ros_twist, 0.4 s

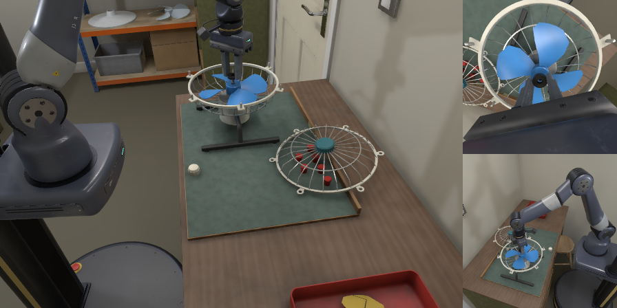R 476 279 1009, 0 0 -100, -80 61 0, 29. Base. Camera 474 -633 1465, -1 77 -64, 100 -2 -4

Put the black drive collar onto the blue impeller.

twist: {linear: {x: 0.000, y: 0.000, z: -0.041}, angular: {x: 0.00, y: 0.00, z: 0.00}}
gripper: {position: 0.000}
cmd_vel: {linear: {x: 0.000, y: 0.000}, angular: {z: 0.000}}
